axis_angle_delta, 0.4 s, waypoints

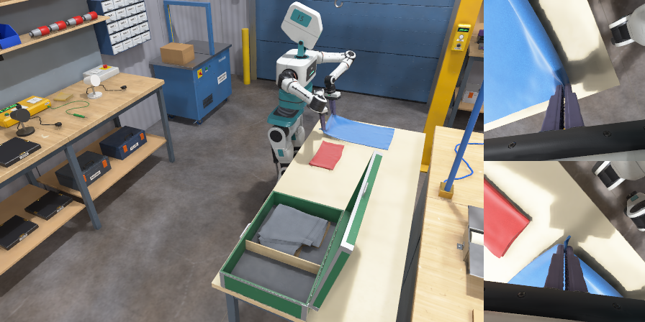R 294 -107 63, 20 0 -98, -60 79 -13, 4. L 295 141 62, 21 0 -98, -93 31 -20, 4. Base. Camera 842 -2290 1319, -40 72 -57, 89 46 -4

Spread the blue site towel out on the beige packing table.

right position: -2.7 0.0 -2.5; rotation: -0.01 0.31 0.95 0.2; gripper: 0.0
left position: -2.8 0.0 -2.5; rotation: 0.21 0.96 -0.17 0.3; gripper: 0.0
base: 0.0 0.0 0.0
